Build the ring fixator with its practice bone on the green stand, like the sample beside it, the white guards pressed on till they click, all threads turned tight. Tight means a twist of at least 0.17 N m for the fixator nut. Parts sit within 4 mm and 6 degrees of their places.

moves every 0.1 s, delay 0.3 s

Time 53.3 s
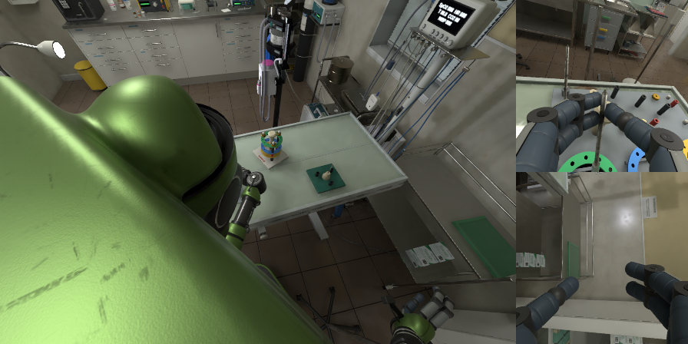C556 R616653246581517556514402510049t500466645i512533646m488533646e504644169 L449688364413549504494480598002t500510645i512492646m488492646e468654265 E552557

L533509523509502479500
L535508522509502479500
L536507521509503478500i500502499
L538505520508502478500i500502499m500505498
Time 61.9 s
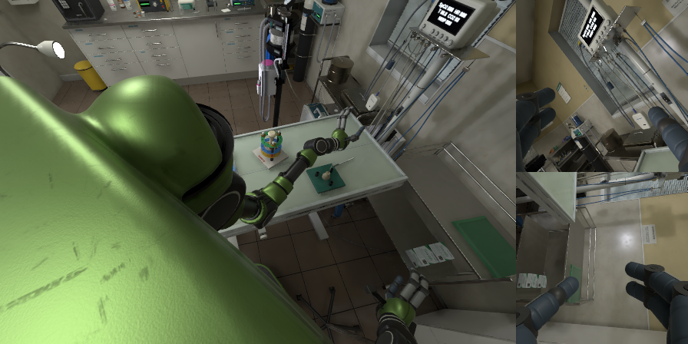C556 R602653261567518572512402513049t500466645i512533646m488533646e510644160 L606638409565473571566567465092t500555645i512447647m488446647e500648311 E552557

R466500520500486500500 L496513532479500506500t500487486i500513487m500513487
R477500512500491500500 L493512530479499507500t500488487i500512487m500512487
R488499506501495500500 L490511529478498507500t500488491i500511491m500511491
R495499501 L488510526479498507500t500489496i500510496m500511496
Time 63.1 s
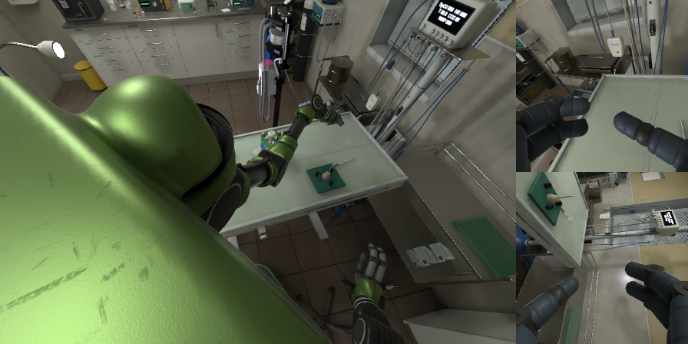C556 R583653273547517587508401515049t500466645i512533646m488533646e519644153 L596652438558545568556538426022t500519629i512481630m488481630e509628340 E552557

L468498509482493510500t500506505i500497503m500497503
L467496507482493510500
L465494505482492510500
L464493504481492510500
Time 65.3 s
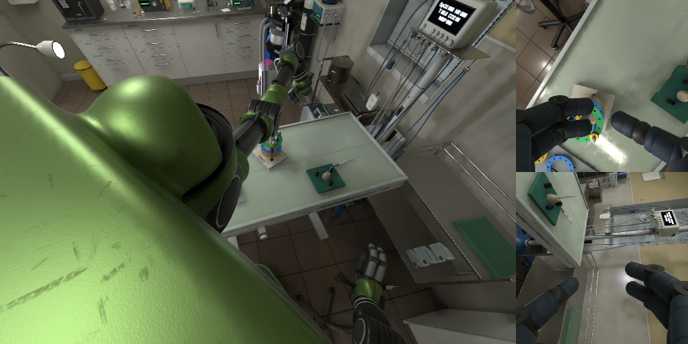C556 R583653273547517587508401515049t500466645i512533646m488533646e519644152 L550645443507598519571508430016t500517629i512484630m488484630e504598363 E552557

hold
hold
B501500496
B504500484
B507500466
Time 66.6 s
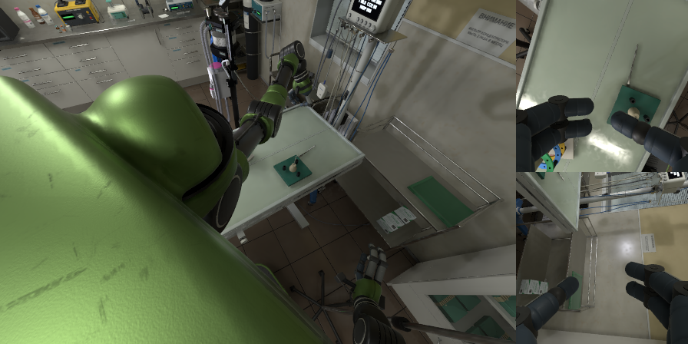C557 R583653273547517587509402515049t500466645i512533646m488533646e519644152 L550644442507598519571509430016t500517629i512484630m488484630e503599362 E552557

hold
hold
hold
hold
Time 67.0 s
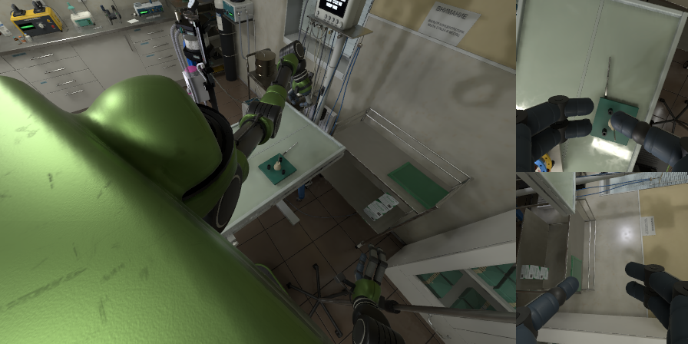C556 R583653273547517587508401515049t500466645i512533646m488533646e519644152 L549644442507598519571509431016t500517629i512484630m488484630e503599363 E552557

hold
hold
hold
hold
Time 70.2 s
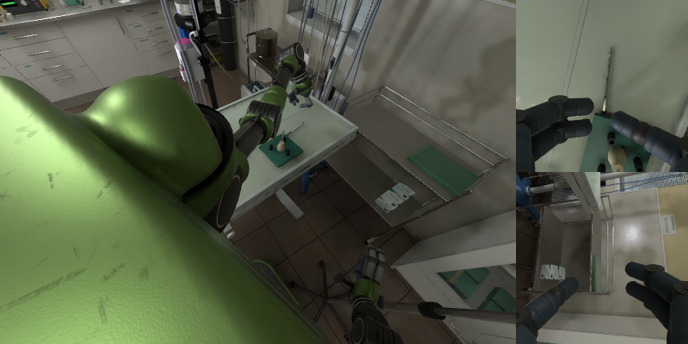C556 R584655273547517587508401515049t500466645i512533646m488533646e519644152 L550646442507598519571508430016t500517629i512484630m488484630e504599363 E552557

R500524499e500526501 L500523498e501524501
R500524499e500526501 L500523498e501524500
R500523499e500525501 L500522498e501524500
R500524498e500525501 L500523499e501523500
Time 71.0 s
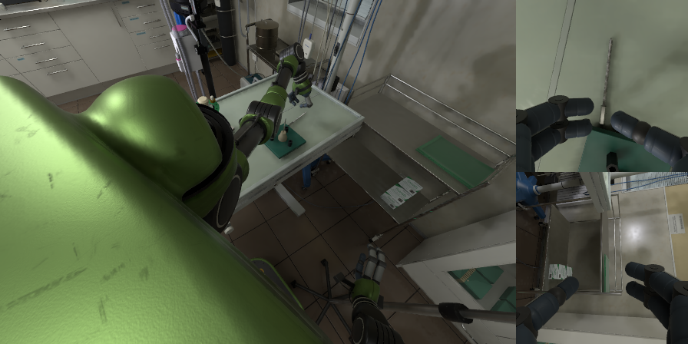C556 R584655273547517587508401515049t500466645i512533646m488533646e519643153 L550646442507598519571508430016t500517629i512484630m488484630e504598363 E552557

R500511499e501517502 L500510498e500514501
R500506499 L500505498
hold
hold
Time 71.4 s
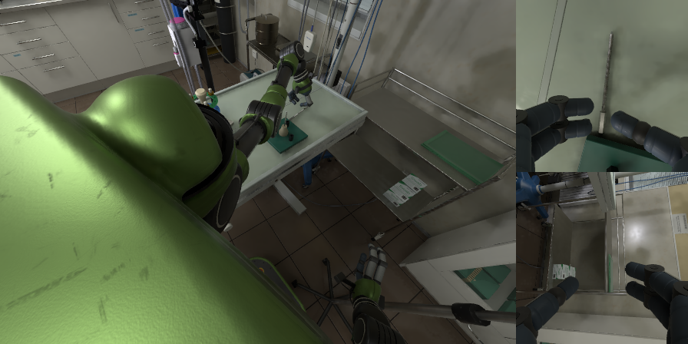C556 R584653273547517587508401515049t500466645i512533646m488533646e519644153 L550644442507598519571508430016t500517629i512484630m488484630e504599363 E552557

L499508499
L499516499
L499523499
L500523499
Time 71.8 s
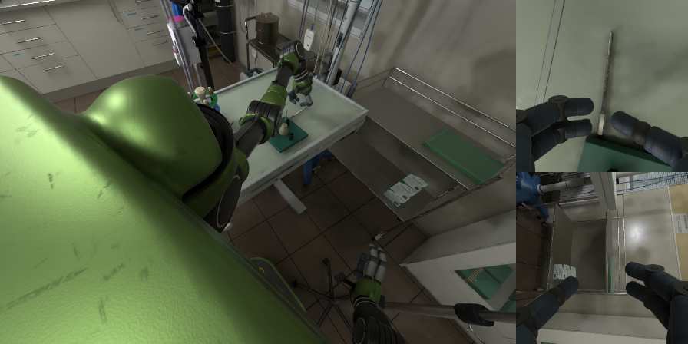C556 R584653273547517587508401515049t500466645i512533646m488533646e519644153 L550645442507598519571508430016t500517629i512484630m488484630e504599363 E552557

L500522499
L500520499
L500517499
L500514498
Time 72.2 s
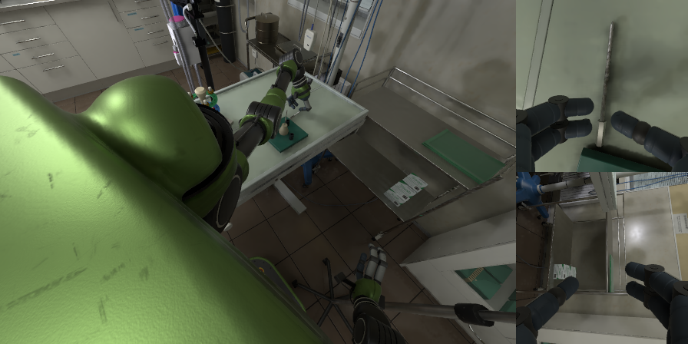C556 R584653273547517587508401515049t500466645i512533646m488533646e519644153 L550652442507598519571508430016t500517629i512484630m488484630e504600363 E552557

L500510497500499500500
L501507496499497500500
L504503493497495501500
L506501491495493502500
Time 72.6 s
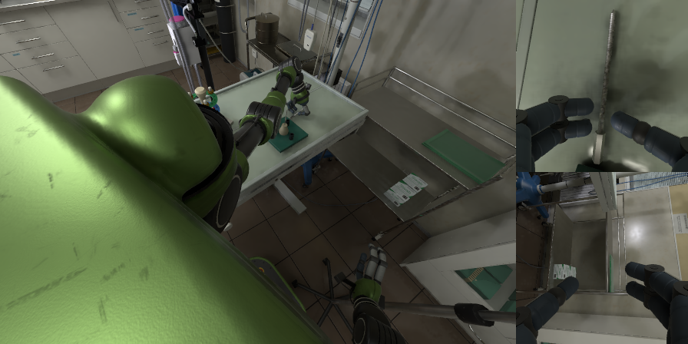C556 R584653273547517587508401515049t500466645i512533646m488533646e519644153 L550659442507598519572508431016t500517629i512484630m488484630e504600363 E552557

L508501489494492502500
L508501488494491502500t500502502
L508501488494491501500
L508501487494490501500
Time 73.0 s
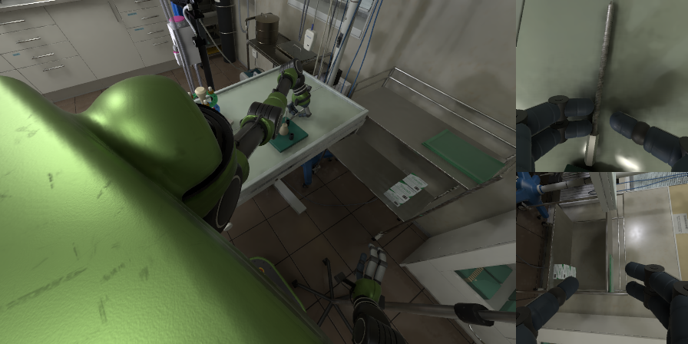C556 R584653273547517587508401515049t500466645i512533646m488533646e519644153 L552660440504599515576506436015t500516628i512484630m488484630e505599363 E552557

L508501488494490501500t500503502
L508501488494491501500t500503502
L508501488494491501500
L507501487495491501500t500504502
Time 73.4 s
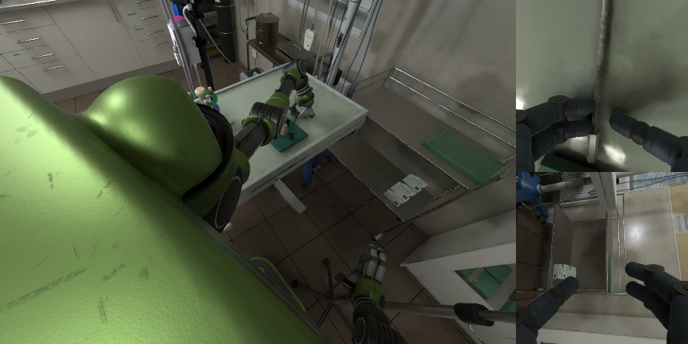C556 R584653273547517587508401515049t500466645i512533646m488533646e519644153 L554660436502600508583503445015t500516629i512484630m488484630e506600362 E552557

L507501487496490500500t500504502
L508501487497490500500
L508501487498490500500t500503502
L508501487499490500500
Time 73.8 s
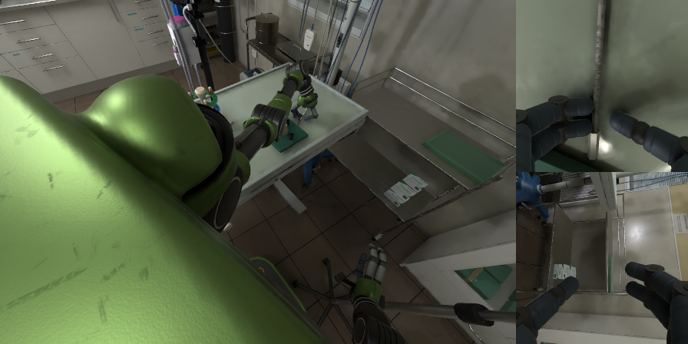C556 R584653273547517587508401515049t500466645i512533646m488533646e519644153 L557660433500600502589501454016t500517629i512484630m488484630e507602360 E552557

L508501487500490500500t500503502
L508501487500490500500
L508501488500491501500
L507501488500491501500t500502502
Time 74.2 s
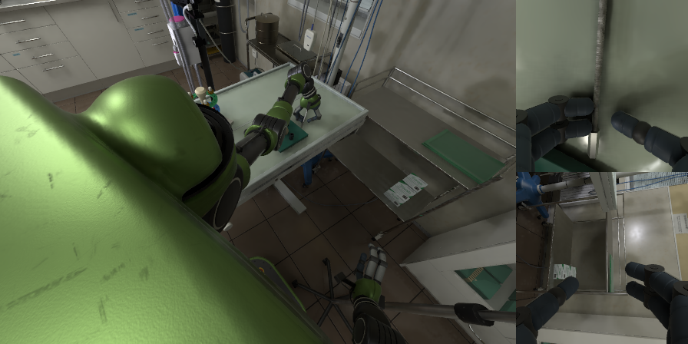C556 R584653273547517587508401515049t500466645i512533646m488533646e519644153 L560660429500600500594500466017t500517629i512484630m488484630e508609356 E552557

L503501491500493500500
L499500494
L497500497500498500500
hold
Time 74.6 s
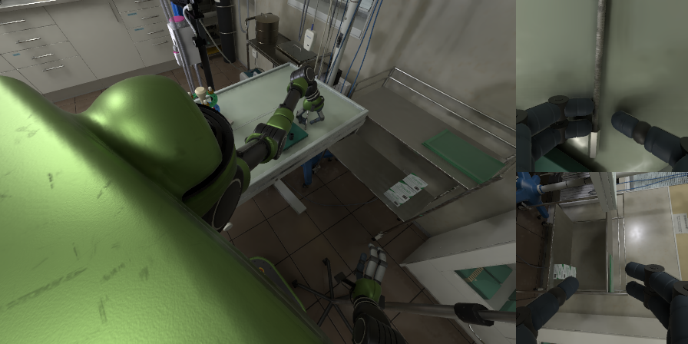C556 R584653273547517587508401515049t500466645i512533646m488533646e519644153 L562660426500600500597500475017t500517630i512484630m488484630e508613353 E552557

hold
hold
L499501502
L498501506t500500501
L498501509500499501500t500499500
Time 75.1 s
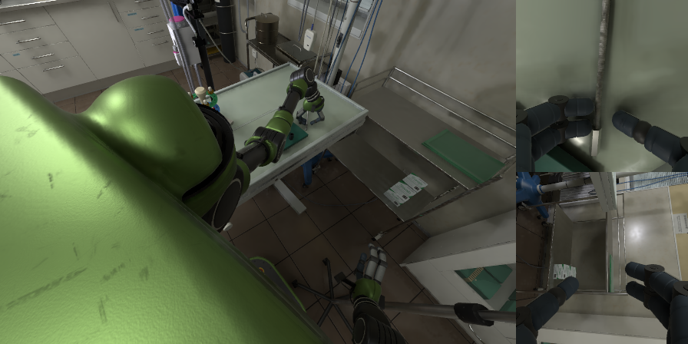C556 R584653273547517587508401515049t500466645i512533646m488533646e519644153 L562659425500600500597500478018t500518631i512484630m488484630e507616352 E552557

L498501510
L499502509499499501500
L499502508
L499502504500499500500t500501500
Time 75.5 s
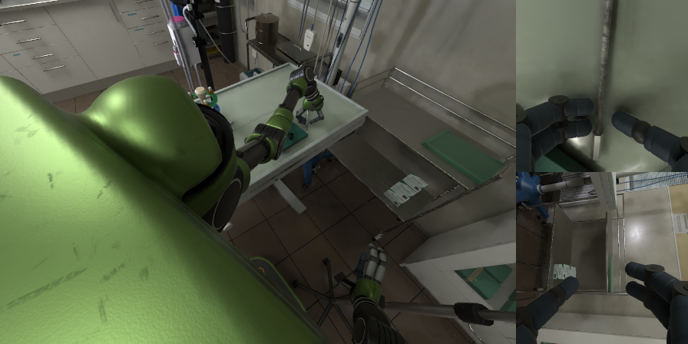C556 R584653274547517587508401515049t500466645i512533646m488533646e519644153 L562660427500600499598500478017t500517630i512484630m488484630e508613354 E552557

L499502502
hold
hold
hold
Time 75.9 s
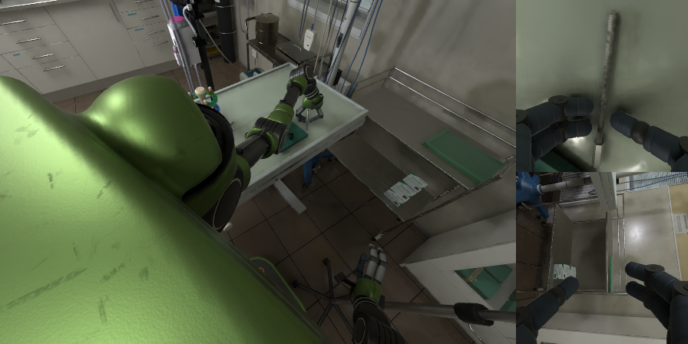C556 R584653274547517587508401515049t500466645i512533646m488533646e519644153 L562660430500600499598500479016t500516629i512484630m488484630e508610356 E552557

Lt500496501i500505500m500505500
hold
Li500505500m500505500
Lt500496500i500505500m500505500
Lt500496500i500505500m500505500
Lt500496500i500505500m500505500
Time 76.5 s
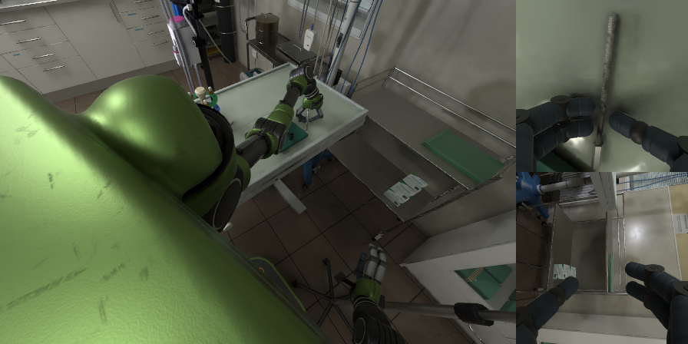C556 R584653274547517587508401515049t500466645i512533646m488533646e519644153 L562660430500600499598500479009t500513629i512487631m488487631e508610356 E552557

Lt500496501i500505500m500505500
Lt500501500i500500499m500500499
Lt500499498i500501498m500501498
Lt500498498m500502498
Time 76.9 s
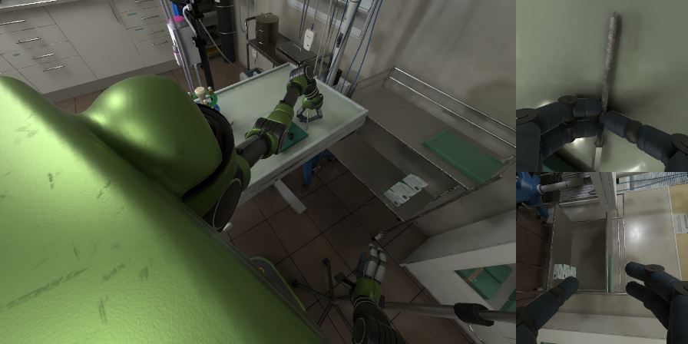C556 R584653273547517587508401515049t500466645i512533646m488533646e519644153 L562660430500600499598500479000t500509629i512492631m488492631e508610356 E552557

L499499499t500497499i500503499
L499496499
L499493499
L499490499i500502499
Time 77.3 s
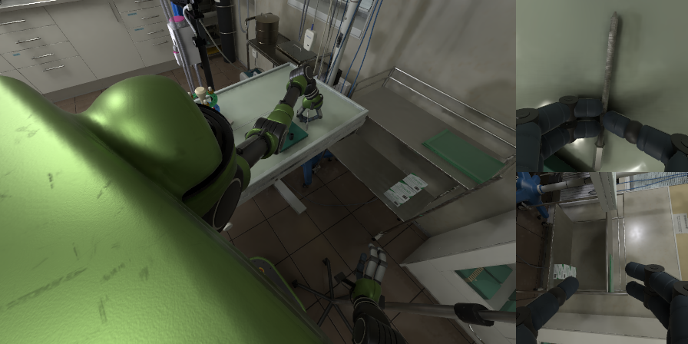C556 R584653273547517587508401515049t500466645i512533646m488533646e519644153 L562660430500600499598500479000t500509628i512492630m488492630e508610356 E552557

L500487499
L500483499t500499500i500502500m500502500
L500479499t500499500i500501500
L500476499i500501500
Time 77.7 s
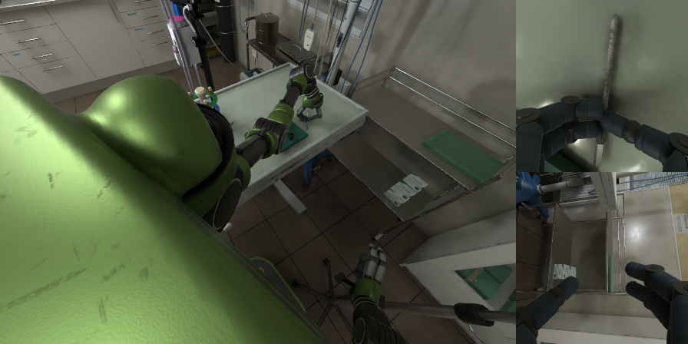C556 R584653273547517587508401515049t500466645i512533646m488533646e519644153 L561659430500600499598500479000t500507628i512494630m488494630e508610356 E552557

L500475498t500499500i500501500m500501500
L500477498
L500485499t500498500m500501500
Li500502499
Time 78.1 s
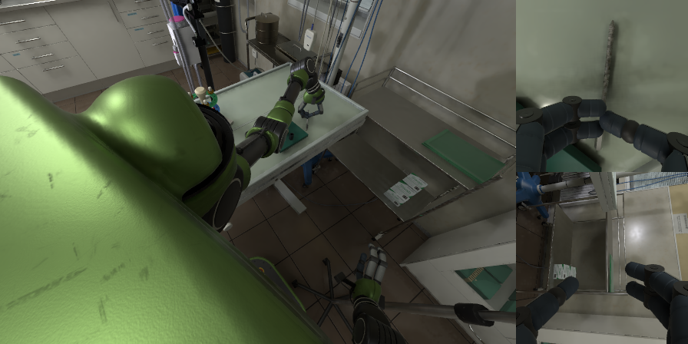C556 R584653273547517587508401515049t500466645i512533646m488533646e519644153 L561651430500600499598500479000t500506628i512495630m488495630e508608356 E552557

L499498499t500498499m500502499
Lt500499500i500501500m500501500
hold
hold
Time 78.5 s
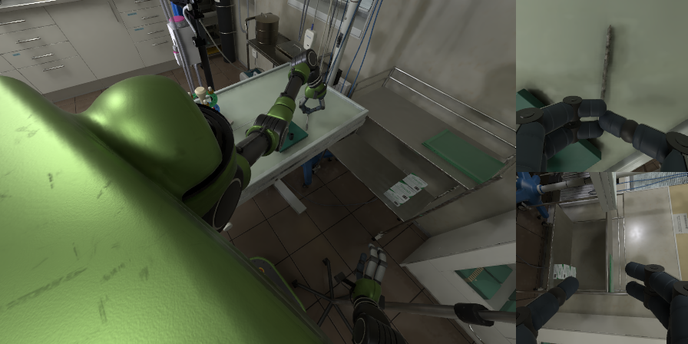C556 R584653273547517587508401515049t500466645i512533646m488533646e519644153 L561647430500600499598500479000t500505628i512496630m488495630e509607357 E552557

Lt500502500i500498500m500498500
Lt500507500i500493500m500493500
Lt500511501i500489500m500489500
hold
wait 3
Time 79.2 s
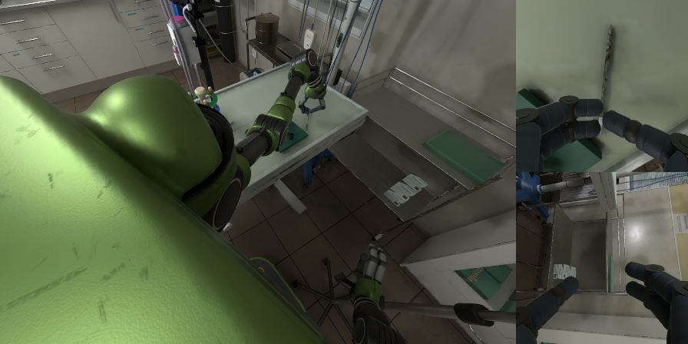C556 R584653273547517587508401515049t500466645i512533646m488533646e519644153 L561647430500600499598500479004t500511629i512490630m488490630e509607357 E552557

L500499499
L500503499
L501508499500499500500
L501513498
L501515498
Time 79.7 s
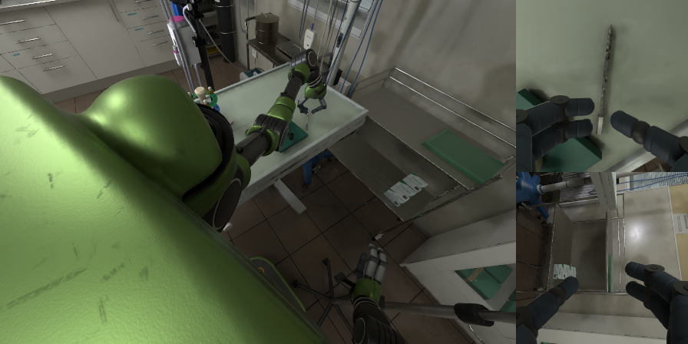C556 R584653273547517587508401515049t500466645i512533646m488533646e519644153 L561647430500600499598500479016t500517630i512484630m488484630e509607357 E552557

L501515498500499500500
L501515499
L501514499
L501513499
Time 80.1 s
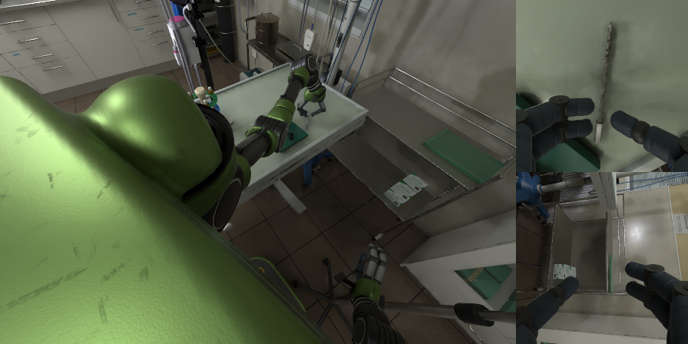C556 R584653273547517587508401515049t500466645i512533646m488533646e519644153 L562652430500600499598500480016t500517630i512484630m488484630e509608356 E552557

L500511499
L500509498500499500500
L500508498
L500507499
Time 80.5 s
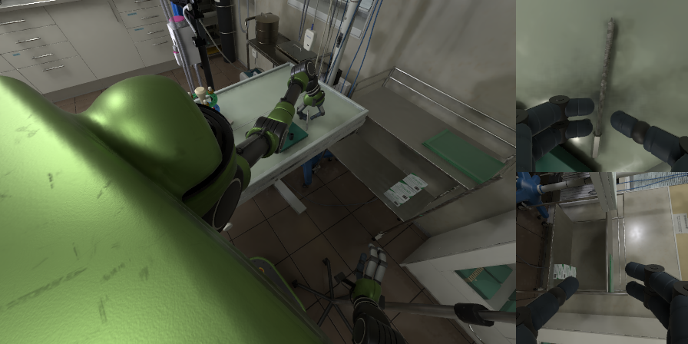C556 R584653273547517587508401515049t500466645i512533646m488533646e519644153 L562657430499600499598500481016t500517630i512484630m488484630e509609356 E552557

L500505499
hold
hold
L499501499t500501501
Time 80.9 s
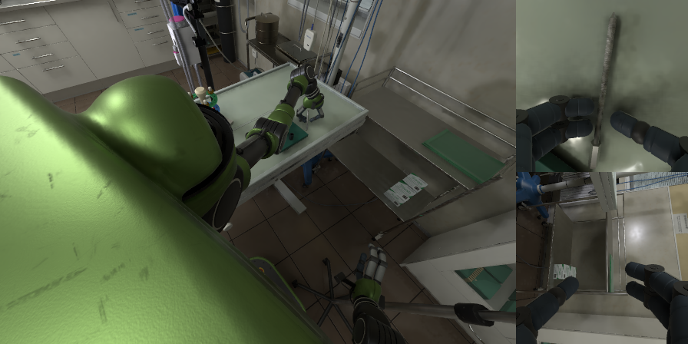C556 R584653273547517587508401515049t500466645i512533646m488533646e519644153 L563660430500600499598500482015t500516629i512484630m488484630e509609356 E552557

Lt500497501i500504500m500504500
L499500499t500496501i500505500m500505500
L499500499500500500500
Lt500496500i500505500m500505500
Lt500495500i500505500m500505500
Li500505500m500505500
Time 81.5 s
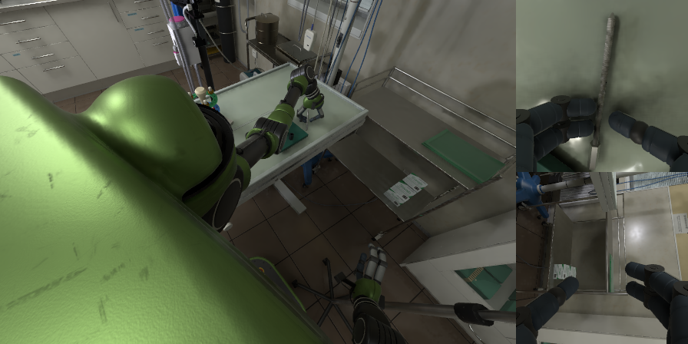C556 R584653274547517587508401515049t500466645i512533646m488533646e519644153 L563660430500600499598500482010t500514629i512487630m488487630e509609356 E552557

Lt500496501i500505500m500502500
Lt500500499i500500499m500501499
Lt500498498i500501498m500502498
hold
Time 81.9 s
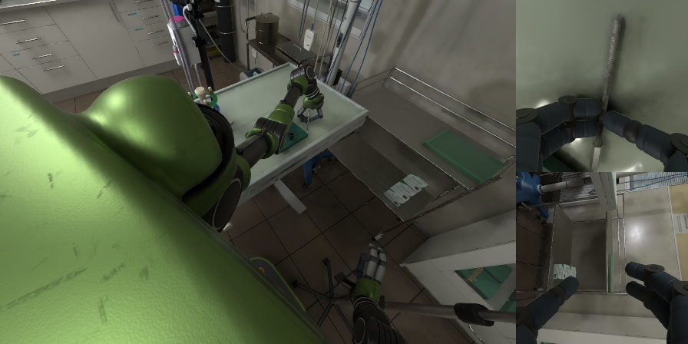C556 R584653273547517587508401515049t500466645i512533646m488533646e519644153 L563660430500600499598500482000t500509629i512492631m488492631e508609356 E552557

Lt500497499i500502499m500503499
hold
hold
L499499499
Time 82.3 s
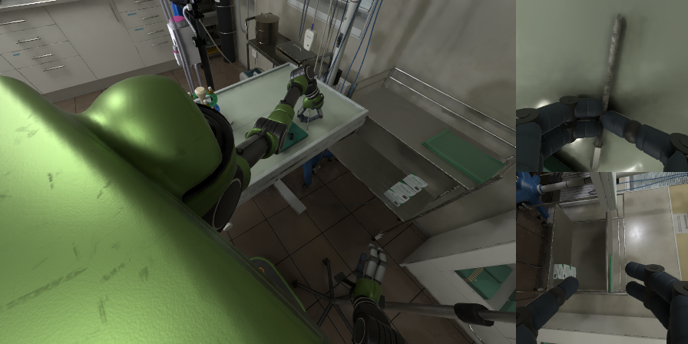C556 R584653273547517587508401515049t500466645i512533646m488533646e519644153 L562660430500600499598500482000t500509629i512493630m488492630e508610356 E552557

L499498499
L499497499
L499495498
L500494498
L500492499t500498499i500502499
L500490499i500502499m500502499
L500489499
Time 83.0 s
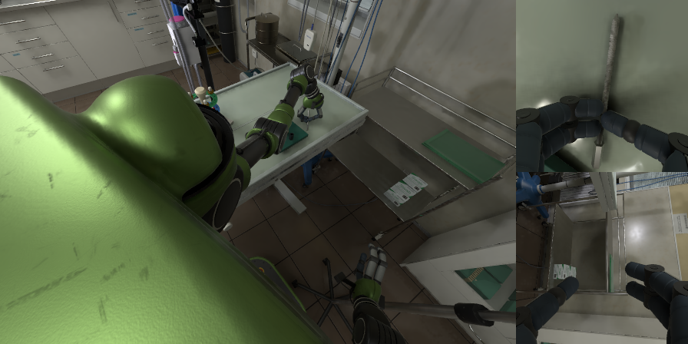C556 R584653273547517587508401515049t500466645i512533646m488533646e519644153 L562659430500600499598500482000t500508629i512493630m488493630e508610355 E552557

L500489499t500499500i500502500
L500488499m500501500
L500488499
L500488499t500498500m500502500
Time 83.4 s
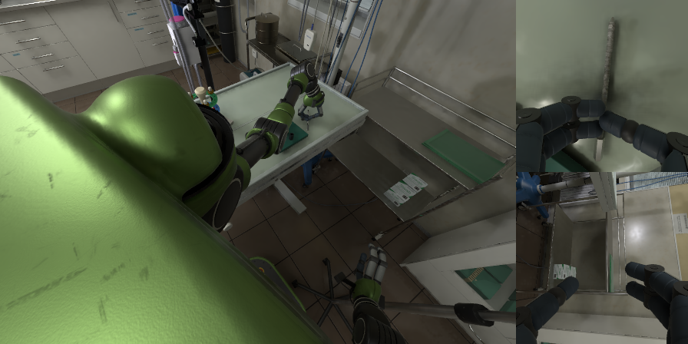C556 R584653273547517587508401515049t500466645i512533646m488533646e519644153 L562656430500600499598500482000t500506628i512494629m488495630e508609356 E552557

L499491499t500498499
Li500502499
Lt500499500i500501500m500501500
hold
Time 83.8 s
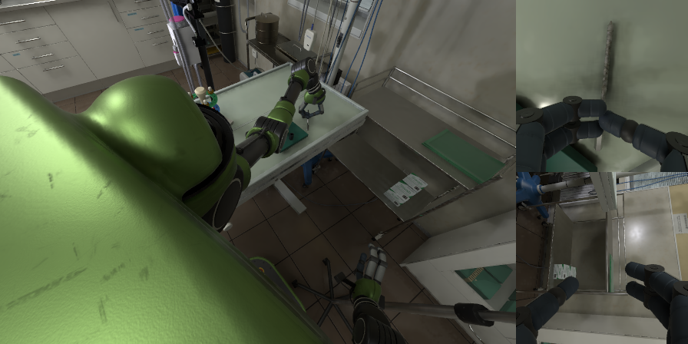C556 R584653273547517587508401515049t500466645i512533646m488533646e519644153 L562653430500600499598500482000t500506628i512495630m488495630e509608356 E552557

L500499497t500500501
L499500491t500504500i500496500m500496500
L498501485t500510500i500490500m500490500
L497502480501500500500t500513500i500487500m500487500
L498501479
